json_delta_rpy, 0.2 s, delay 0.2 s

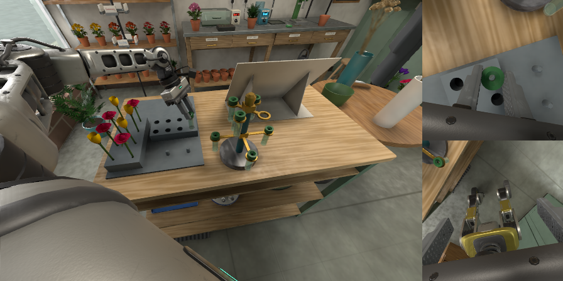R 327 -96 422, 0 0 -100, 0 -100 0, 110. L 477 349 119, 7 -41 -91, -99 -17 0, 27. Base. Head 30 48. Camera 108 39 488, 58 33 -74, 50 -87 0

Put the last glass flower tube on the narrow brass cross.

{"left": {"position": {"x": 2.0, "y": -5.1, "z": 41.0}, "grip": 0.00}}
